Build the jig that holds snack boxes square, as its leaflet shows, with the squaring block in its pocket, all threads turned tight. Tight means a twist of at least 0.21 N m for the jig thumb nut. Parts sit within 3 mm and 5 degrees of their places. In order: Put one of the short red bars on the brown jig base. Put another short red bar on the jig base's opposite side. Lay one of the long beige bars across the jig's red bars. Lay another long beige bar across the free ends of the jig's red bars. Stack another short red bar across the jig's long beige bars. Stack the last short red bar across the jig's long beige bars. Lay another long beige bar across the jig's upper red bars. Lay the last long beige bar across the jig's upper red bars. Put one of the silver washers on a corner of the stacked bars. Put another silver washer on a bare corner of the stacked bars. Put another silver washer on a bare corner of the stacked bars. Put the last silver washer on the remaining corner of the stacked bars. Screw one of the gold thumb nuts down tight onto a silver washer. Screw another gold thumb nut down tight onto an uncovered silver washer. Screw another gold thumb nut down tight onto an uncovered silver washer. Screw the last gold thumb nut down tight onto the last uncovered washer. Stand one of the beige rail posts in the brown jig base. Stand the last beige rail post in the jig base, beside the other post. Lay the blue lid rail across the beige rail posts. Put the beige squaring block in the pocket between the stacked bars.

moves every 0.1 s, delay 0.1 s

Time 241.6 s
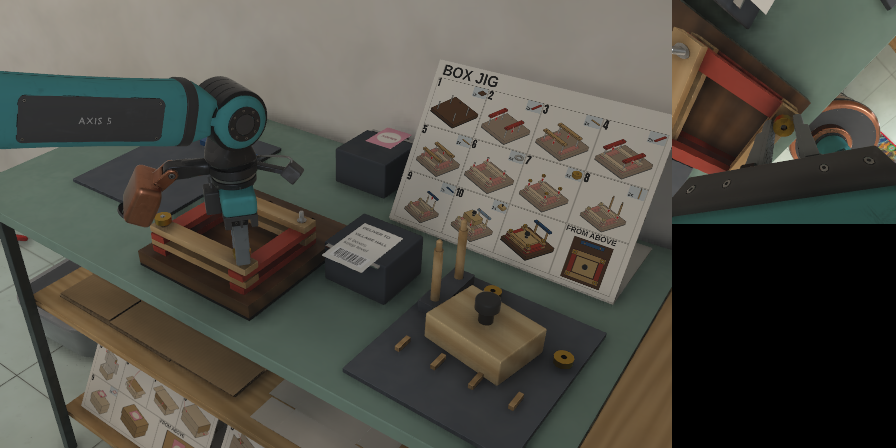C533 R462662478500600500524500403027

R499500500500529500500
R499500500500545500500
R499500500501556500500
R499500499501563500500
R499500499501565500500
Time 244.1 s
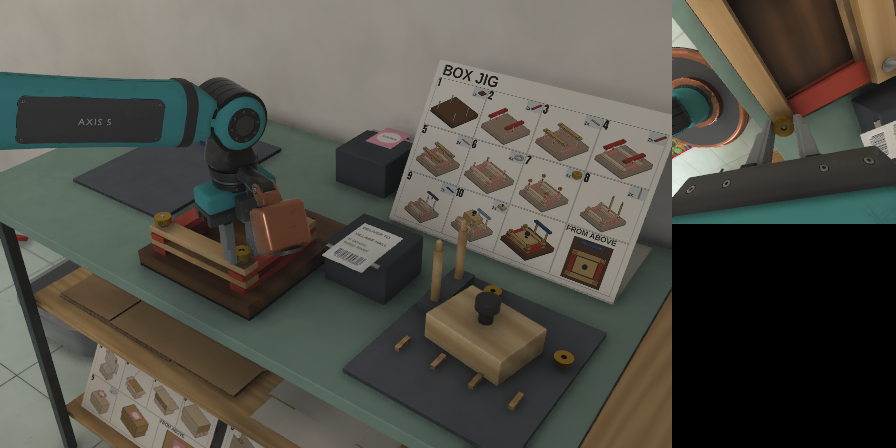C533 R462662478501600500591499541027

R498500500500566501500
R498500500500564501500
R499500500500557501500
R499500500500547501500
R499500500501530500500
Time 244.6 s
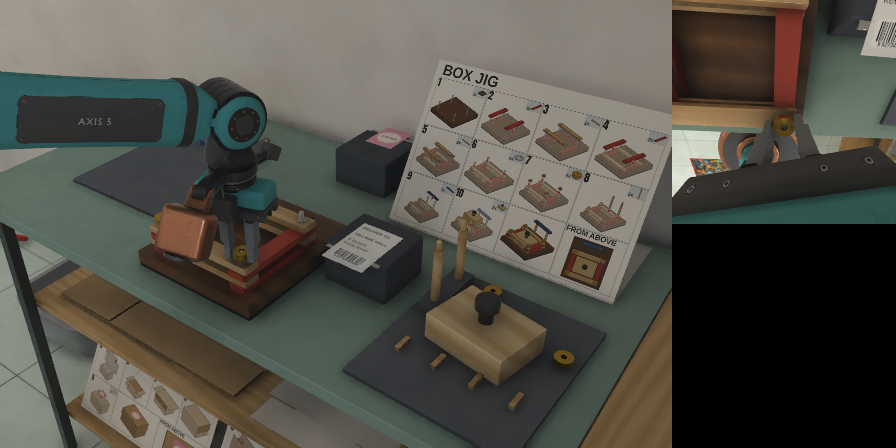C533 R462662478500600500587499451027

R499500500501515500500
hold
hold
hold
R499499499500500500500
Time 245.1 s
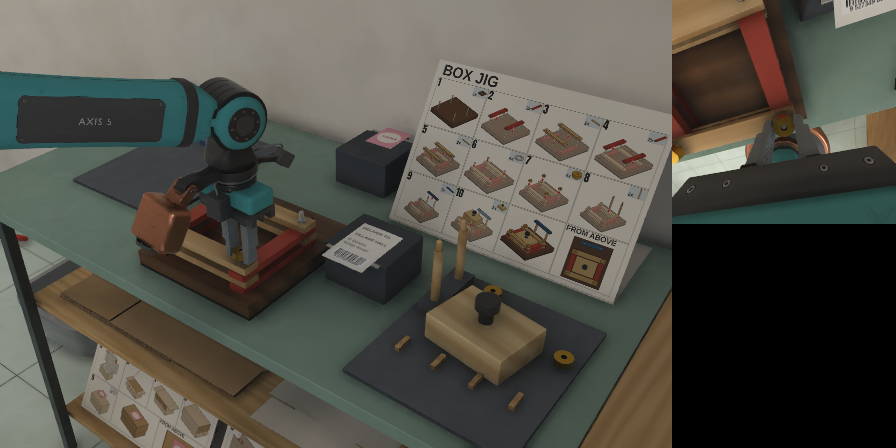C533 R462662478500600500576500435027

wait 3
R499499500500500500510
R499499500500500500507
R499499500500499500500
R499499499500489500500
R499499499500475500500
